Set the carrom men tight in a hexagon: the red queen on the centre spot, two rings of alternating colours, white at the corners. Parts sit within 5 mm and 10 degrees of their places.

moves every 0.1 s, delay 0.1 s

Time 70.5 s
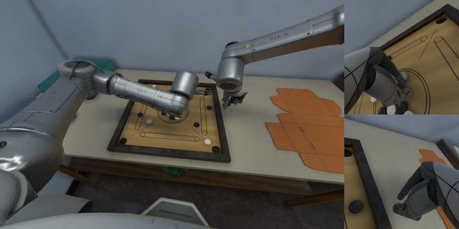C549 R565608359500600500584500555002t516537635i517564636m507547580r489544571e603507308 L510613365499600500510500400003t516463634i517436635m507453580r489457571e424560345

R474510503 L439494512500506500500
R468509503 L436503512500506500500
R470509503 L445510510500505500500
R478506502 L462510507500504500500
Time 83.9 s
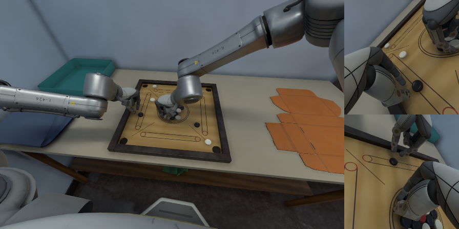C549 R492618351500600500424500565002t516537635i517564636m507547580r489544571e574510320 L457614360500600500460500408003t516463634i517436635m507453580r489457571e365543306

R501500498
hold
hold
R499490497
R499483495 L501500499
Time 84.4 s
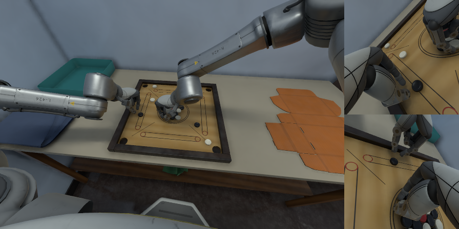C549 R492618351500600500424500565002t516537635i517564636m507547580r489544571e574510320 L457614360500600500460500408003t516463634i517436635m507453580r489457571e365543306

R505483494500505500500 L501506499
R513490494500512500500 L502512498500499500500
R524492493500522500500 L508511497500497500500
R533492491500530500500 L515504497500493500500e510510517
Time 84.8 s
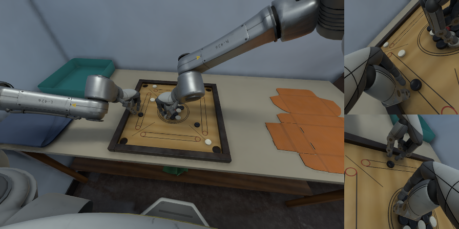C549 R494613349500600500429500571002t516537635i517564636m507547580r489544571e576506318 L457617360500600500461500408003t516463634i517436635m507453580r489457571e365545307

R537491490500535500500 L520499497500486500500e519512525
R538493490501535500500 L521498499500479500500e526516531
R537497490500535499500 L523499502500475500500e534519536
R537499490500535499500 L527499507500475500500
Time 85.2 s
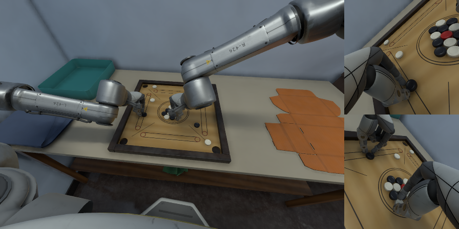C549 R507610346499600500467499595002t516537635i517564636m507547580r489544571e584506316 L463618359500600500478500402003t516463634i517436635m507453580r489457571e372550316

R537502490500535499500 L535498514501478501500
R538506489500535499500 L541499519501483501500
R539509489499536499500e498507504 L542499521500493501500
R537510489499534499500 L536499520500502501500
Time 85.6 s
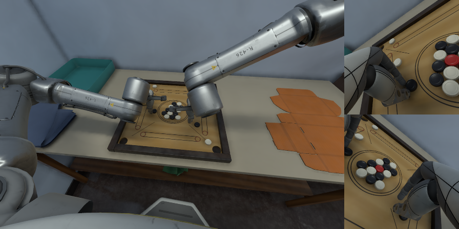C549 R520610342499600501510499600002t516537635i517564636m507547580r489544571e587506316 L474618363501600500506500400003t516463634i517436635m507453580r489457571e390557331

R527507491500526498500 L526498514501503500500
R517505494500517498500 L517499508501499500500
R508503497 L509498503501497499500
R504501498499503499500
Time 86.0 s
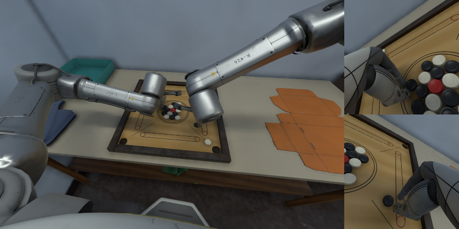C549 R533614339500600501551500586002t516537635i517564636m507547580r489544571e586509317 L488618371500600500508500400003t516463634i517436635m507453580r489457571e401559337

L501499499500500500500
R500499499500500500500
hold
hold
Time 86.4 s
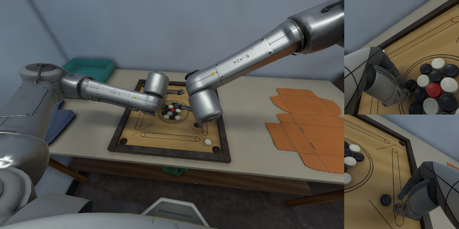C549 R534614338500600500553500585002t516537635i517564636m507547580r489544571e587509317 L489618371500600500510500400003t516463634i517436635m507453580r489457571e402559338

R500507498 L498491498
R499514499 L496483499
R494512505500498500500 L493484503500505500500e489486496
R488504514500494500500 L490490507500511500500e483488492
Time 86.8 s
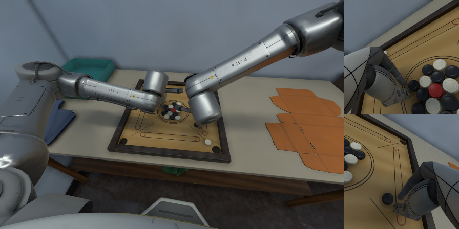C549 R534617338500600500553500585002t516537635i517564636m507547580r489544571e586512318 L488615371500600500510500400003t516463634i517436635m507453580r489457571e401558337

R478499524500488500500 L485492513500520500500e472487485
R470499531501483500500 L480492518500527500500e466485480
R468499531501481500500 L476494521500530499500e464483477
R471499526501483501500 L475499521500531499500
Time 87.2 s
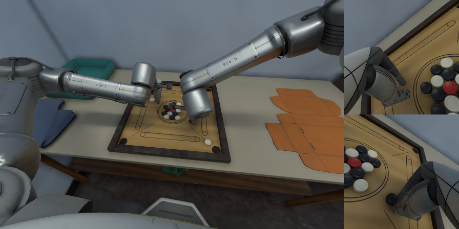C549 R526618347501600500540500592002t516537635i517564636m507547580r489544571e582513320 L482612376499600500485500401003t516463634i517436635m507453580r489457571e391552332

R478498517500488501500 L476503522501531499500
R486499510500492501500 L477506521501530499500
R493499504 L482506516500523499500
L489503510500514499500
